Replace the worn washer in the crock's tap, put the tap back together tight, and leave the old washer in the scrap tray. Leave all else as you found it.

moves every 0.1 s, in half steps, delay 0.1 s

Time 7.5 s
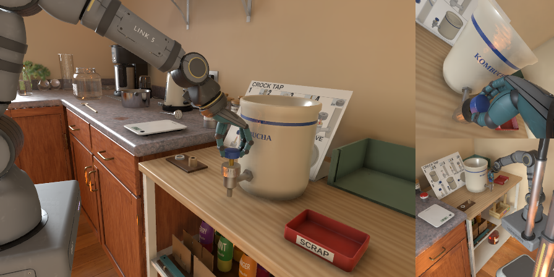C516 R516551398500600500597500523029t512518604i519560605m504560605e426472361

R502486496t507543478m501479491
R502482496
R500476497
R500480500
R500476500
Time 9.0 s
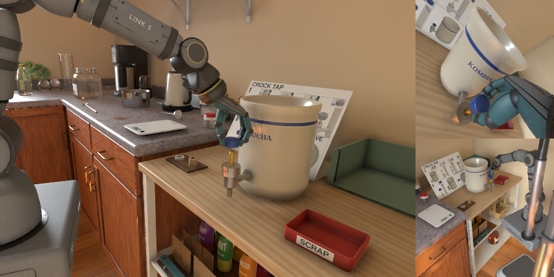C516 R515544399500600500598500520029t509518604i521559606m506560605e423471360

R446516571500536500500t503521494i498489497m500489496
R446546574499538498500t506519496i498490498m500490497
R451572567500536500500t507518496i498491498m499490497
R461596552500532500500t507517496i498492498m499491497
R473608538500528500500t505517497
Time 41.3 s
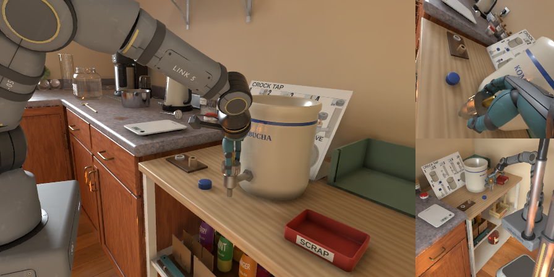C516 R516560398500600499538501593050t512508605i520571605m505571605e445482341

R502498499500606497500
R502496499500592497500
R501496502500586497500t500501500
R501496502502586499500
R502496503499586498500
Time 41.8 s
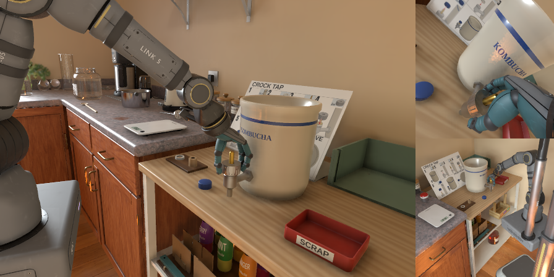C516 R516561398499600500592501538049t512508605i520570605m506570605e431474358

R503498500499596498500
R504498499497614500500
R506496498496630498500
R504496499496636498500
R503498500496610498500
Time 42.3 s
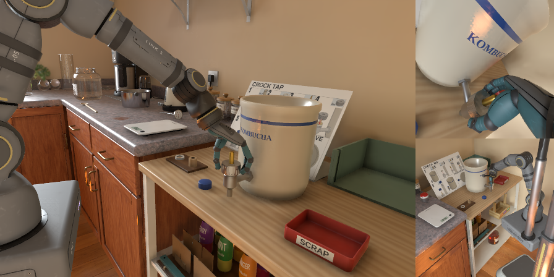C516 R516560398499600502594502465049t512509605i520570605m505570605e430476372

R500500500496568498500
hold
hold
hold
Rm500499500
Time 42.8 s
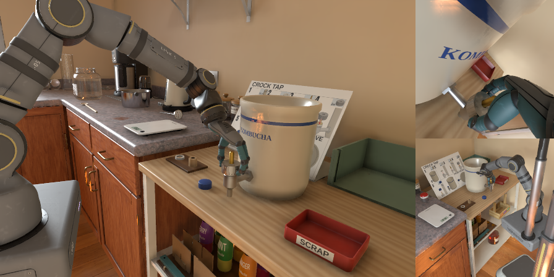C516 R516560398501600500566499425048t512509605i520570605m505570605e434482381

R502500499501498502500t500505500i500495500m500495500
Rm500495500
R502498499500498500500t500505500i500495500m500495500
R502498499500498500500t500499500i500495500m500495500
R502498499500496500500t500501500i500499500m500499500
R502500499500490500500t501511498i499495499m500495498
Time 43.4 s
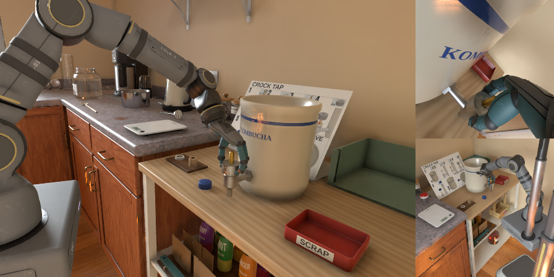C516 R516560398500600500567500425042t512510605i520565606m505565606e434482381

R500500500500454500500t502523496i499491498m500491497
R500500500500412500500t502529493i499487497m499487496
R499498498501378502500
R499500498501366502500t502529492i498486497m500486496
R499500498500378500500t502528493
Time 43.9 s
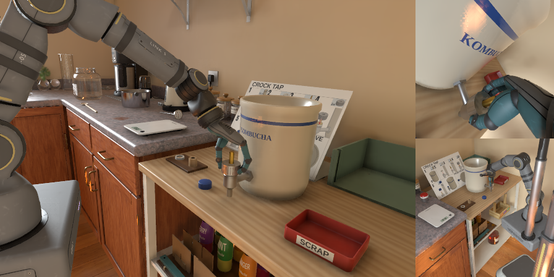C516 R516560398499600500594501467038t513513604i521564605m504564605e430477374

R499500498500394500500
R499500498500408500500
R500500497500412500500
R500502497500412500500
R500500497501412502500
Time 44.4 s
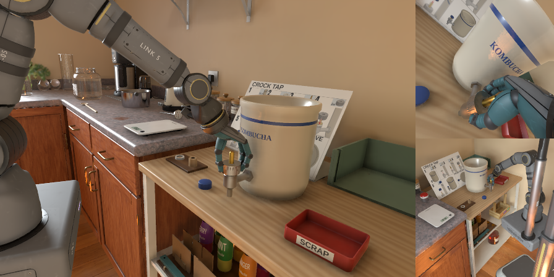C516 R516560398500600499591500541038t514514604i520565605m505564605e430474360

R500500500502400503500t500527493
R500500500504384502500e577548406
R500498500504368502500
R499498498504362502500
R500500497502360503500
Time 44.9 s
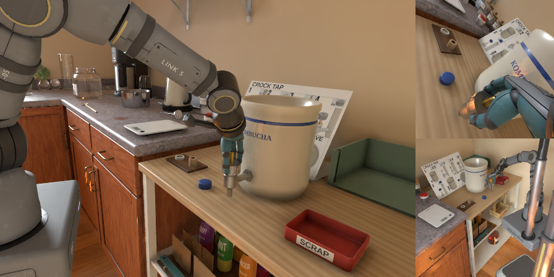C516 R516560398501600499534501594038t513514605i520565605m505564605e443480343

R500500497501362502500
R500500497501362502500t500527492i499485497
R500500497500364500500
R500496497498394501500
R500492497498438501500
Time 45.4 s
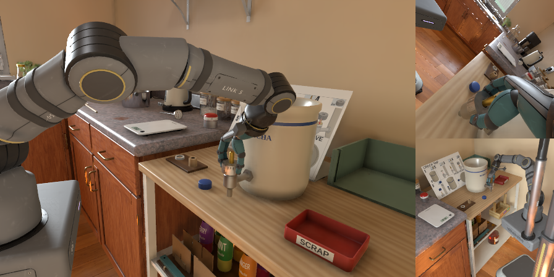C516 R516560398501600500438500579038t512514604i520565605m505565605e463501344

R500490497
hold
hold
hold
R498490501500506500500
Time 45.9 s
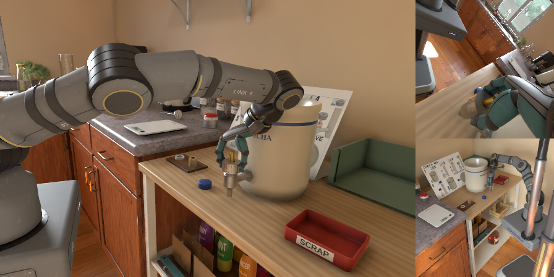C516 R517559398500600500426500567038t511514604i520565605m506565606e467507350

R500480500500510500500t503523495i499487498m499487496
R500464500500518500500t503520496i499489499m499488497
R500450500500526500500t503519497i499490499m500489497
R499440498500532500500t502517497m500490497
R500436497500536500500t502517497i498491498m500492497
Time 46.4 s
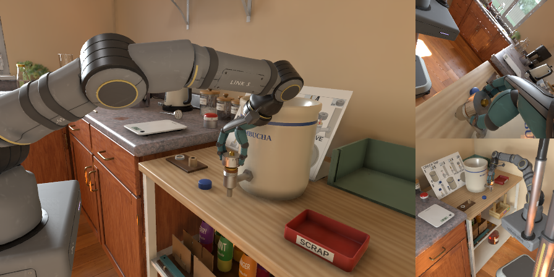C516 R517553398500600500434500575038t511513604i521565606m505563605e466504349

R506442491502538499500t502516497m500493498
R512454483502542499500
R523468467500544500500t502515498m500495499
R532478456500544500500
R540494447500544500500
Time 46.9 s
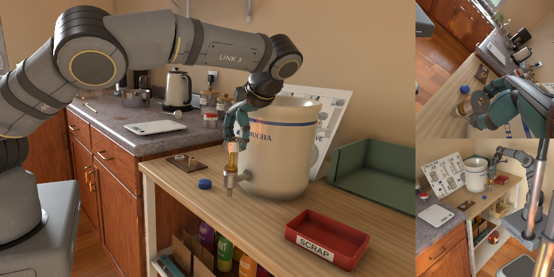C516 R519543395500600500458500591037t512513604i520565605m505562605e460496344

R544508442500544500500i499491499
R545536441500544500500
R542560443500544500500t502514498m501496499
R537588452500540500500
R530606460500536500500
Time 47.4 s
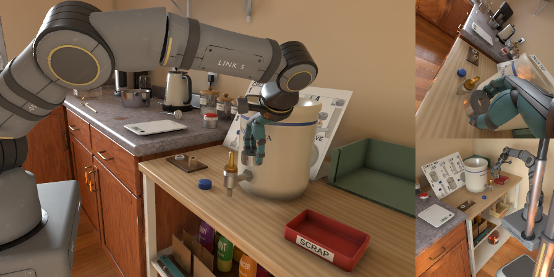C516 R528549383500600500489500599037t512513605i521565606m505562605e459496339

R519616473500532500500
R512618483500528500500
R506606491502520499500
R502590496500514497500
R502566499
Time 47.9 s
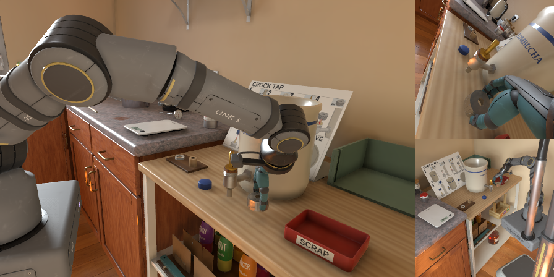C516 R532573378500600500510500599038t512513605i521565606m505562605e460500334

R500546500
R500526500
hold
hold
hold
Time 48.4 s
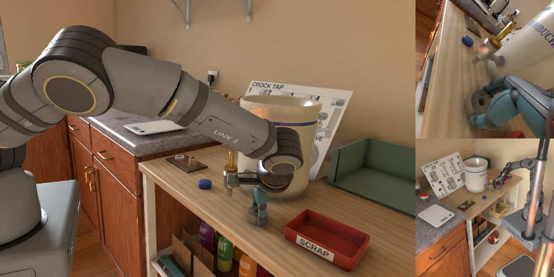C516 R532580378501600500513499599037t512513605i521565605m505562605e462503332

Rt501507499i499495499m500498500
R500506500498498501500t499500500i500499500m500500501
Rt500499500i500501500m500501500
R500504500498496501500t500499500i500502500m500502500
Rt500499500i500503500m500503499
R500494500500500500500t500498500i500503500m500503500
R500474500500514500500t500496500i500505500m500504500
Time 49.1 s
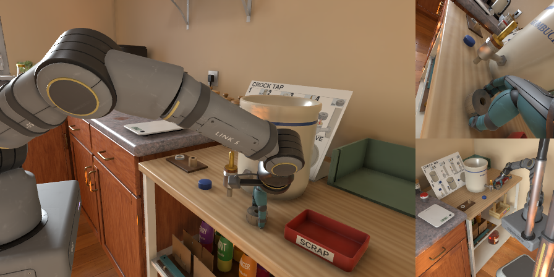C516 R532581378500600500511500599043t512511605i521568605m505565605e462504333

R500448500500526500500t501497500i500503500m500504500
R498426501500528500500t501499500i499501500m500503500
R495416504503522500500i499499500m500502500
R491400512503518500500
R484388519503518500500
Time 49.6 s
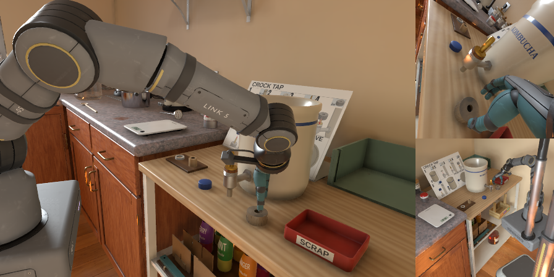C516 R531569378500600500526500597049t512508605i520570605m505569605e457496333

R474382535504522499500
R462390549504526499500
R448414567504534499500t500501500
R439442581503538498500
R441478577505538496500
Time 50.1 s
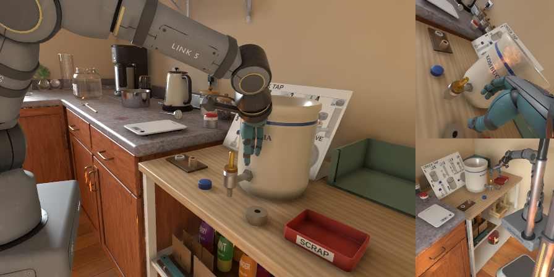C516 R524547388502600503544497590048t512508605i520570605m505569605e444482339

R451500562505534496500
R471510535504524499500
hold
hold
hold
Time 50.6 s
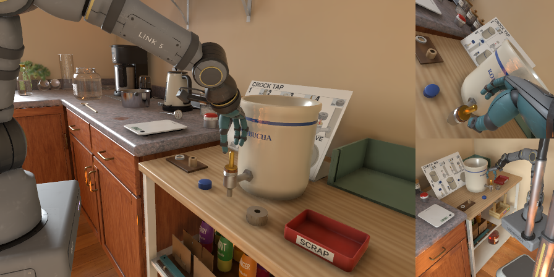C516 R516546398504600505560494580048t512509605i520570605m505569605e433474346

hold
R503516500t500506500i500494500m500495501
R502532503t500511500i500489500m500489501
R502542503t500512500i500488500m500488500
R501540502t500503500i500499500m500499500
R502526499t501508498i500497499m500497498
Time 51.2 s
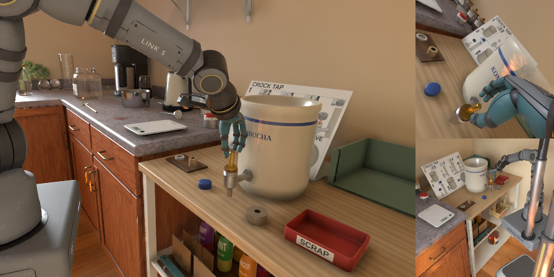C516 R516550398504600505560494580030t513518605i520561605m505560606e435475345

Rt500503500i500497500m500498500
R500504500t500502500i500497500m500497500
Rt500505499i499496499m500496499
Rt499500500i500499500m500499500
Rt500505499i500497500m500498500
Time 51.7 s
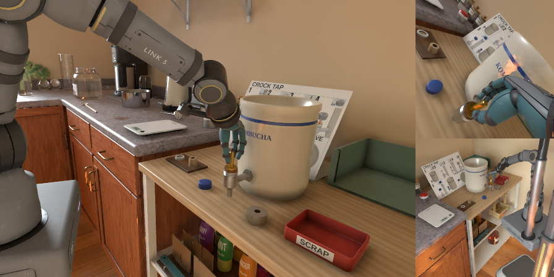C516 R517554398504600505560494580019t513524604i520556605m505556604e436476345

Rt500498501i500501501m500501501
hold
R499498498i500501500
hold
Rt500499500
R499500498
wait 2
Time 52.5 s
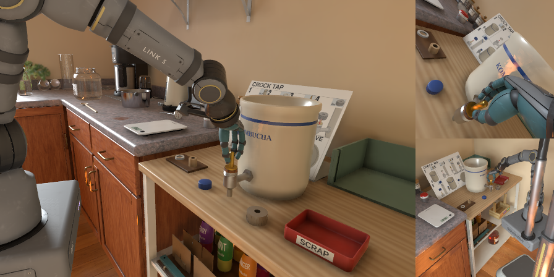C516 R516553398504600505560494580021t513522605i520556605m505557605e436476345

hold
Rt500505500i500495500m500495500
hold
Rt500505500i500495500m500495500
Rt500505500i500495500m500495500
Rt500505500i500495500m500495500
